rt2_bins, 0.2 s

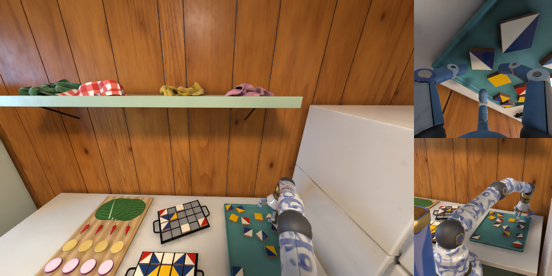R 714 -183 41, 19 17 -97, -35 93 9, 60, tips 0 -38 139, 33 19 140, -32 19 139. Base. Camera 33 154 767, 94 3 -35, 4 -100 0

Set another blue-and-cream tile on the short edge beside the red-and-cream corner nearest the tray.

0 127 127 120 128 128 128 148 128 128 128 128 128 128 128 128 128 128 128 128
